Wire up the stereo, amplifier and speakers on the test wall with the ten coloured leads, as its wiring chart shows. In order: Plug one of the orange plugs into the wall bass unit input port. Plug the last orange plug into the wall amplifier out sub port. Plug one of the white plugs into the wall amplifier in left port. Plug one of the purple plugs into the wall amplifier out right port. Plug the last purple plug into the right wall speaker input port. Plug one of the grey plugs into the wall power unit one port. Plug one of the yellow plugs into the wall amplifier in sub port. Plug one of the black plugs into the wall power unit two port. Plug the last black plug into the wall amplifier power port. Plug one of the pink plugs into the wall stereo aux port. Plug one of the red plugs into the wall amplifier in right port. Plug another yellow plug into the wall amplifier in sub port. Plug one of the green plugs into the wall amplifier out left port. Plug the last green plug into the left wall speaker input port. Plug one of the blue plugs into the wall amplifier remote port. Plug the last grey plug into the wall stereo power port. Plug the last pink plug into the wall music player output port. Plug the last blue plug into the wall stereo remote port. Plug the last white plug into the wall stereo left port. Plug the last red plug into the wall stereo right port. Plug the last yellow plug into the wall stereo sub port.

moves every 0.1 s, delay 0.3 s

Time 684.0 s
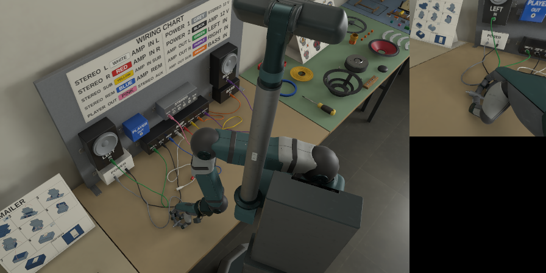C551 R471833404462584461429500570000t518535606i519556607m507544566e502703408

R500485500
R500488500t501504498i501496498
R500491499
R500495499
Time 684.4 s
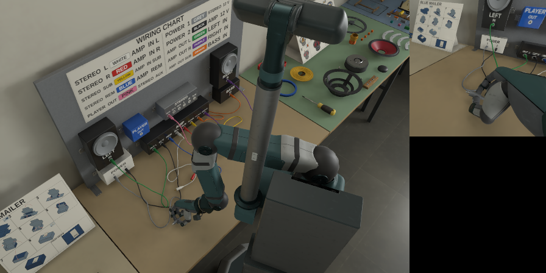C551 R471826404462584461429500570000t518535606i519556608m507545563e503697408

hold
R500500500
hold
R500499502499501500500
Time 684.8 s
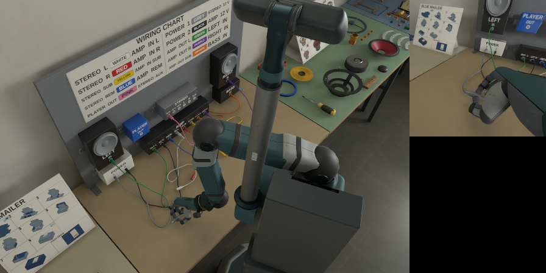C551 R471822404462584461429500570001t518535606i519556608m507545563e504692408

R502495510497505499500
R504490519495509498500
R506485528493513497500
R507482534491516496500
R508479540489520495500
